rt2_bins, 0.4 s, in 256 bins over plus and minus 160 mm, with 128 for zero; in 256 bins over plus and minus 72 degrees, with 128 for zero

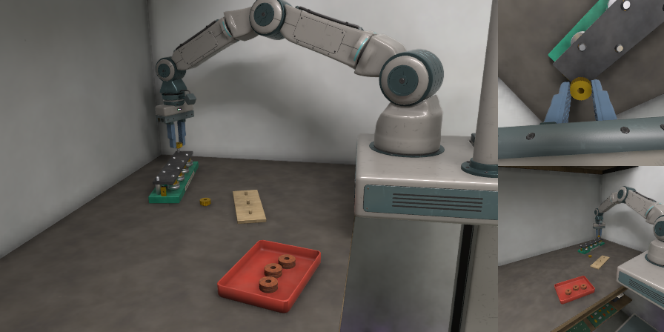R 710 -205 887, 0 -1 -100, 48 88 -1, 25. Base. Camera 169 1090 1252, 23 -92 -31, -97 -23 -3

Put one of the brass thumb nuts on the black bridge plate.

0 129 128 120 128 128 128 255 128 128 128
